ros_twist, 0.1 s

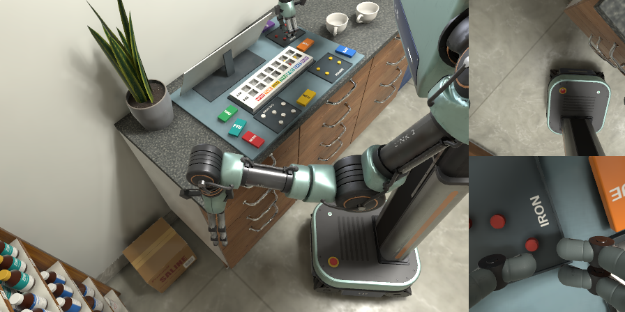R 358 -597 54, -3 6 -100, -48 88 7, 15, tips 0 -17 129, 12 15 131, -12 16 131. L 522 241 124, 0 0 -100, 0 -100 0, 126, tips 0 75 145, 12 -74 147, -12 -74 147. Base. Camera 358 592 918, 16 -55 -82, -99 -9 -13

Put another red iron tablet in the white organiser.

right_twist: {linear: {x: 0.006, y: -0.021, z: -0.045}, angular: {x: -0.04, y: -0.02, z: 0.00}}
right_gripper: {position: 0.015}
right_thumb: {thumb_x: 0.000, thumb_y: 0.000, thumb_z: 0.000}
right_index: {index_x: 0.000, index_y: 0.000, index_z: 0.000}
right_middle: {middle_x: 0.000, middle_y: 0.000, middle_z: 0.000}
left_twist: {linear: {x: 0.000, y: 0.000, z: 0.000}, angular: {x: 0.00, y: 0.00, z: 0.00}}
left_gripper: {position: 0.126}
left_thumb: {thumb_x: 0.000, thumb_y: 0.000, thumb_z: 0.000}
left_index: {index_x: 0.000, index_y: 0.000, index_z: 0.000}
left_middle: {middle_x: 0.000, middle_y: 0.000, middle_z: 0.000}
cmd_vel: {linear: {x: 0.000, y: 0.000}, angular: {z: 0.00}}
